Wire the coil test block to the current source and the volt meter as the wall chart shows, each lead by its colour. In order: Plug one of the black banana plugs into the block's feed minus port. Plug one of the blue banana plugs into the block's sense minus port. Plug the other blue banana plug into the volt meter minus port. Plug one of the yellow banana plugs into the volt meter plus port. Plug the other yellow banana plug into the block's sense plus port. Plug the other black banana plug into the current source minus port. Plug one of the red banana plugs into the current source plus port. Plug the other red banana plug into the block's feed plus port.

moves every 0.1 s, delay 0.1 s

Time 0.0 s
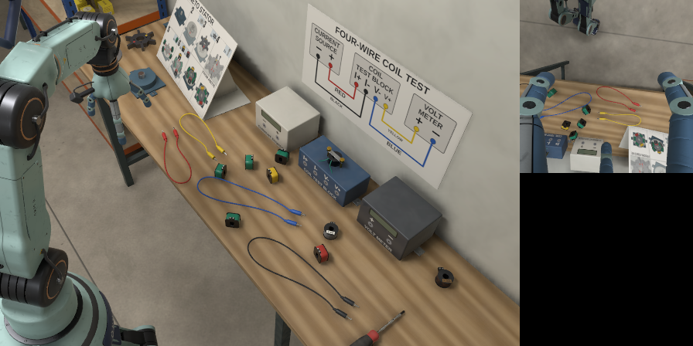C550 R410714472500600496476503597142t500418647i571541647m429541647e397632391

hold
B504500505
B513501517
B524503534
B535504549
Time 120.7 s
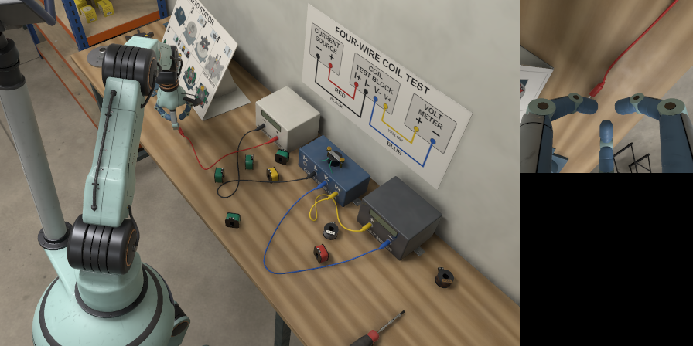C550 R431778532500600500422500438025t500479633i518510633m482510633e428666459

R508527498500499500500
R503531499
R500528500
R500523500
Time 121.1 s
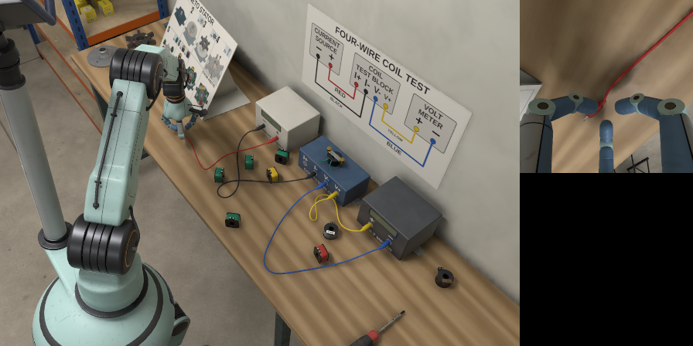C550 R433789531500600500423500437025t500479633i518510633m482510633e430671463

R500516500
R500510500t500506500i496497500m505497500
hold
Ri496497500
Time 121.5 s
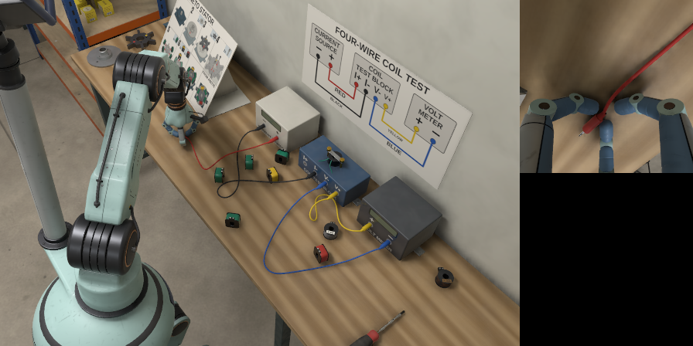C550 R433795531500600500422500437021t500482633i516509633m484509633e431675465

Rt500504500i496498500m504498500
Rt500504500i496498500m504498500
Rt500504500i496498500m504498500
Rt500499500i496498500m499500500
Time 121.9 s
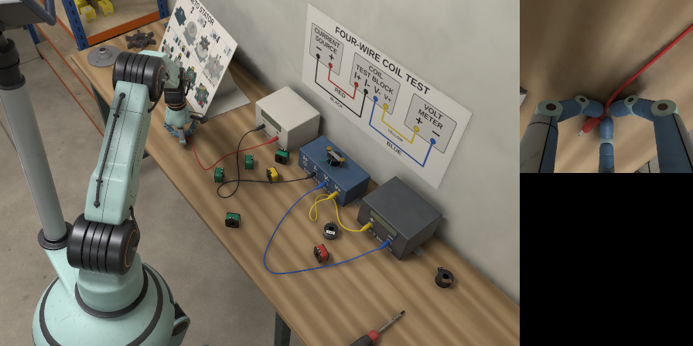C550 R433795531500600500422500437012t500487633i512507632m488507633e431675465

Ri496498500
Ri496498500
Ri496498500m499500500
Ri496498500
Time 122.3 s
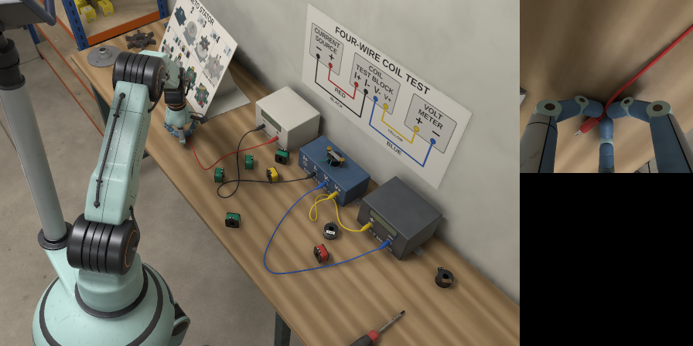C550 R433795531500600500422500437008t500486632i508504632m488507632e431675465

Ri496498500
Ri496498500
Ri496498500
Ri496497500
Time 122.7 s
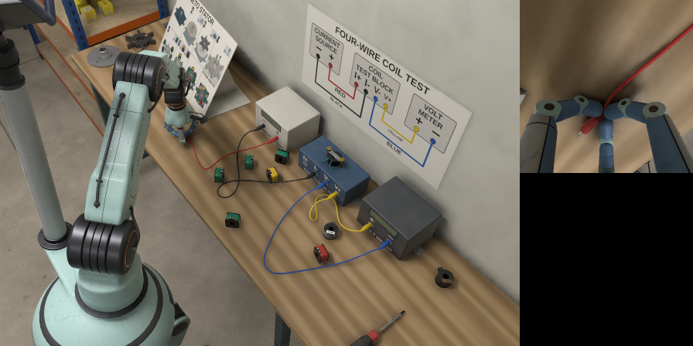C550 R433795531500600500422500437006t500486632i504503633m488507632e431675465

Rt500501500i499499500
Rt500511493i487493488m513493490
Rt500520485i477487473m524486477
Rt500525478i472484461m528484468
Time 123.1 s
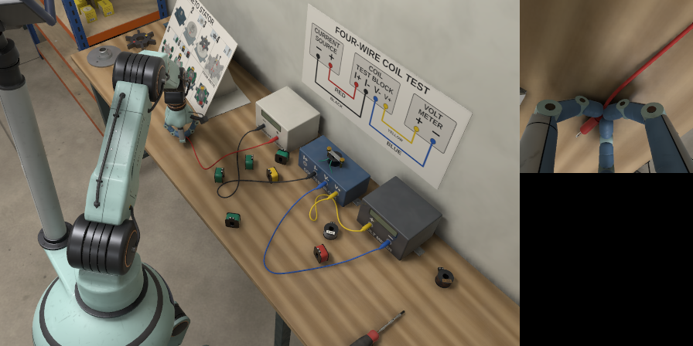C550 R433795531500600500422500437002t500488632i503502632m491505630e431675465

R500498500t500520483i475486470m524487475
R500494500t500516488i479488478m521489481
R500490500t500515489i480488479m521489482
R500485500t500514490i481489481m518490484
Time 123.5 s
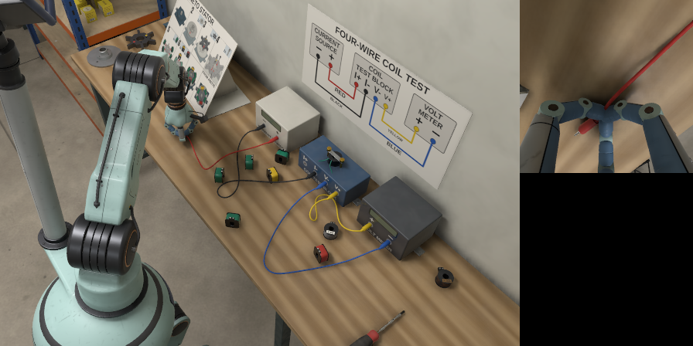C550 R433794531500600500422500437000t500491630i501500630m492504630e431675465

R500479500t500512492i483491485m516491487
R500474500t500510494i486492488m513493490
R500471500t500508495i489493491m510494493
R500471500t500506496i492495494m507496495
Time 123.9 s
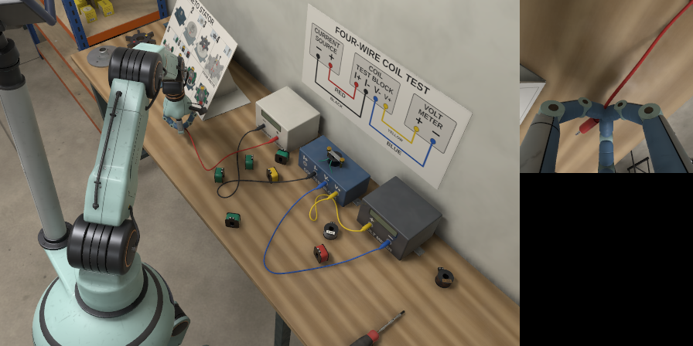C550 R433784531500600500422500437000t500490632i501500632m492504631e430670462

R500475500t500504498i495497497m504498498
R500482499t500504498
R500490500
hold
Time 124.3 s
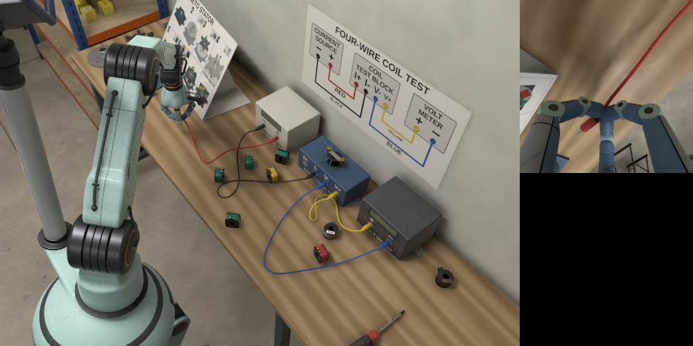C550 R434774531500600500422500437000t500489633i501501632m493505632e430665458

hold
hold
hold
R500495500
R500489500
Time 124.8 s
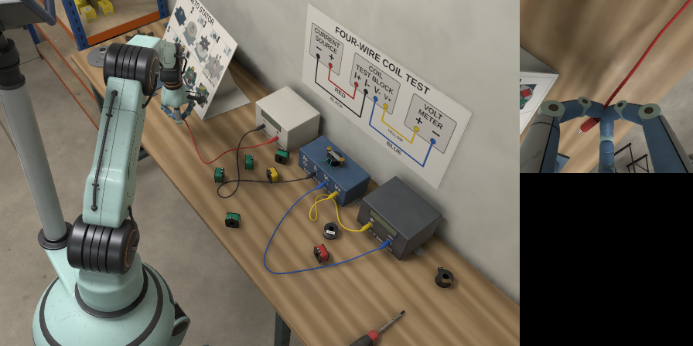C550 R434774531500600500422500437000t500490633i501501632m493505632e430664458

R500479500
R500470500
R500461499
R501454499
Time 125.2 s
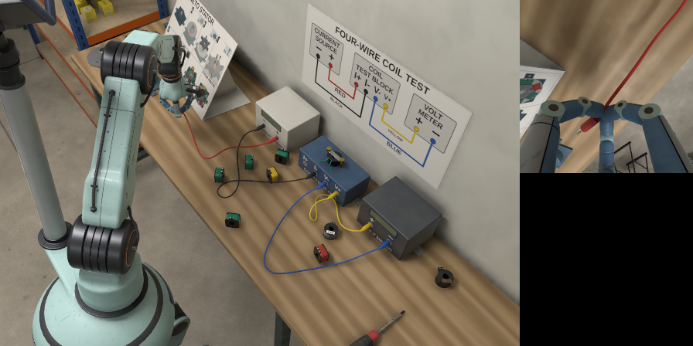C550 R434766531500600500422500437000t500490633i501501632m493505632e430661455

R506450496500503501500
R513452492500507501500
R525456485501512500500
R535463479501516500500
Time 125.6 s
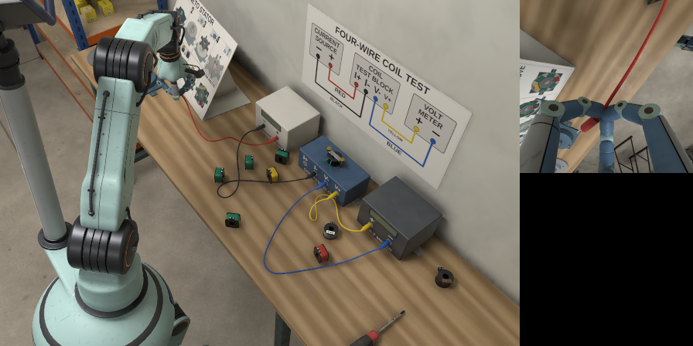C550 R436745530499600501419500441000t500490633i501501632m493505632e430653447

R545473473501521501500
R552483470501525501500
R555492467501527500500
R555498467502527500500
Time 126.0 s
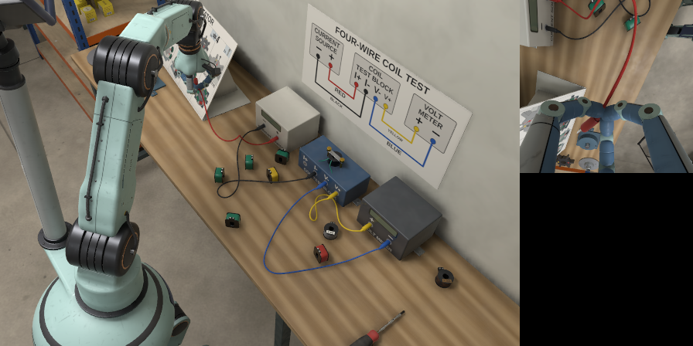C550 R455733519499600503405500468000t500490633i501501632m493505632e436645435

R554500468502526499500
R555502468501526499500
R555508468501526499500
R554515469502526499500
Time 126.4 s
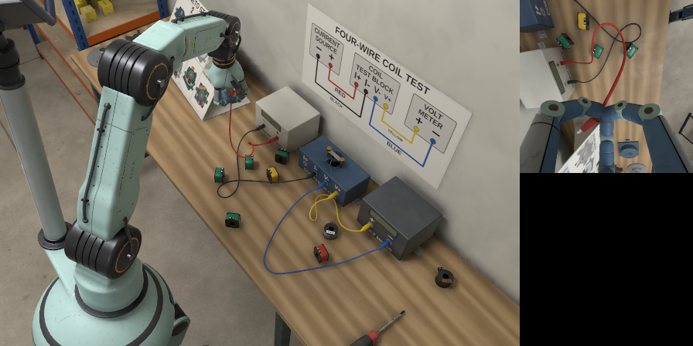C550 R479732504501600506400500508000t500490633i501501632m493505632e442642426

R554525468501526498500
R553535469501526498500
R547543473501523498500
R539548477501519498500
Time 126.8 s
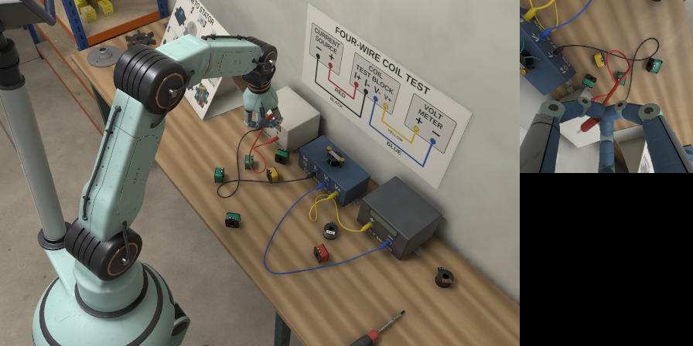C550 R502743491505600508411501546000t500490633i501501632m493505632e450643424

R528551484500514499500
R518551490500509499500
R509550497
R504549500500501499500
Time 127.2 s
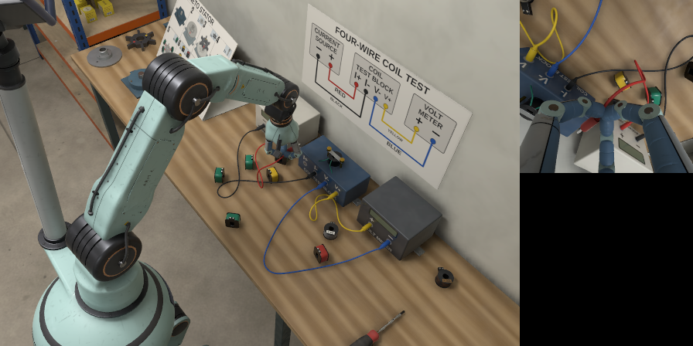C550 R516764483508599507423501564000t500490633i501501632m493505632e461651428

R504542504
R506534506
R506524505
R504514503
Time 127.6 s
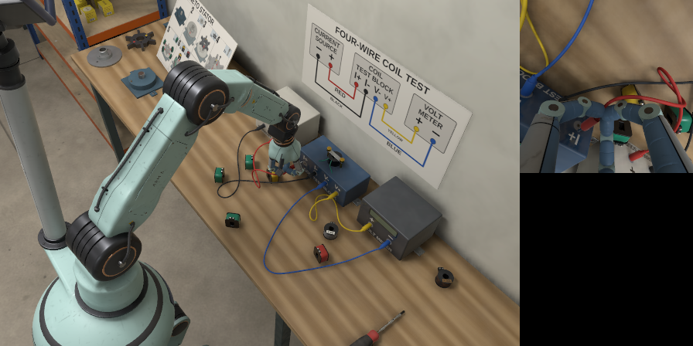C550 R518783484508599507424502565000t500490633i501501632m493505632e468661434

R502506502
hold
R500500500
hold
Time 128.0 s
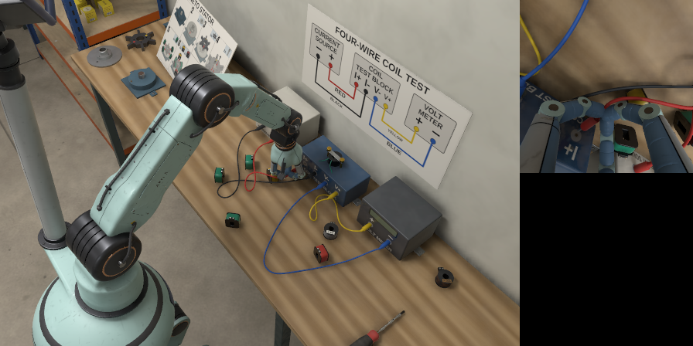C550 R519787485509599507424502565000t500490633i501501632m493505632e469664436

hold
R500499501
R501498502501500499500
R502498503
R502499503
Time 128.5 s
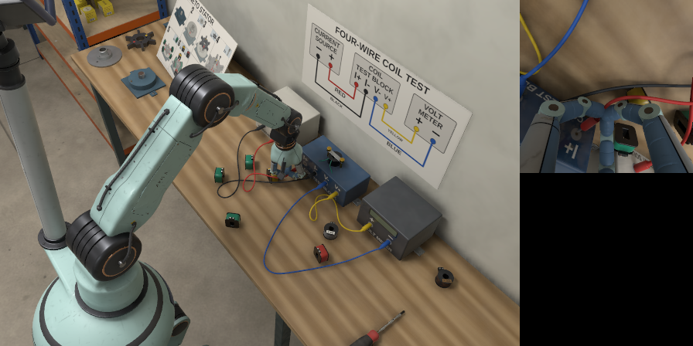C550 R519786485509599507424502565000t500490633i501501632m493505632e469663436

R502501503
R503502503
R503501503
R503500503500498499500
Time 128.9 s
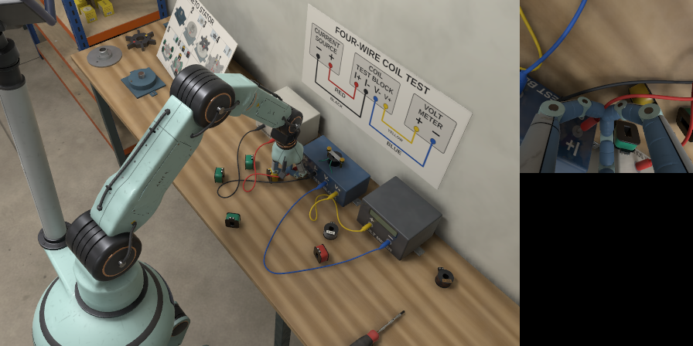C550 R520786486509599508424502565000t500490633i501501632m493505632e469664436

R504500502500493498500
R505501502499487497500
R506501503499484497500
R507500504500485497500
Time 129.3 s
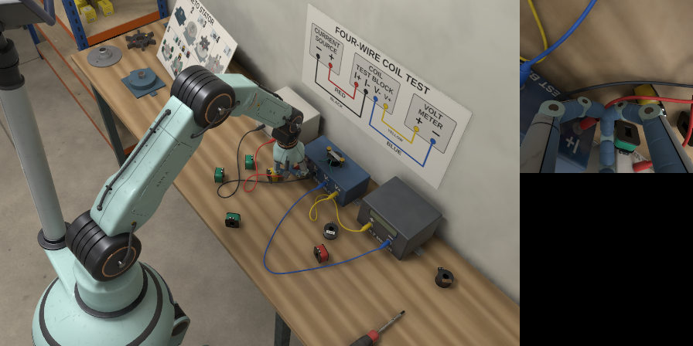C550 R521786487511599508419504559000t500490633i501501632m493505632e470665437

R509500505500490498500
R512499509
R515498512t500505497i494495495m504496496
R517498513i493494495m505495496
